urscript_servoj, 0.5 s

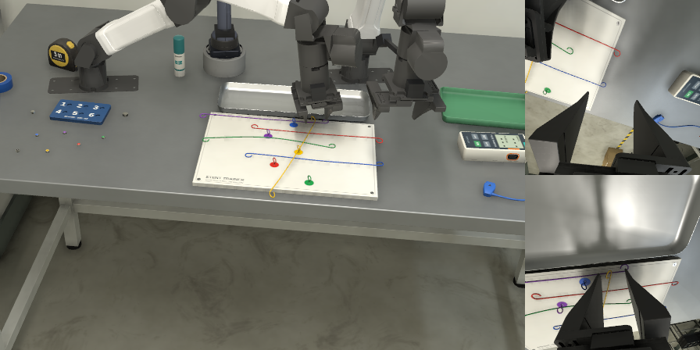R joints 62 57 42 72 91 64, 266 170 826, 9 13 -99, 2 99 13, 40. L joints 0 22 81 75 88 -1, 397 296 911, 5 -3 -100, 2 100 -3, 75. Camera 1633 -139 1714, -79 12 -60, 12 99 3
servoj([1.0862, 0.9953, 0.7264, 1.2608, 1.5870, 1.1119]) # right
rq_move(119) # right
servoj([0.0005, 0.3772, 1.4088, 1.3098, 1.5434, -0.0165]) # left
rq_move(0) # left

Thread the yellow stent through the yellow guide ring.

servoj([1.0750, 0.9826, 0.5982, 1.3795, 1.5852, 1.0877]) # right
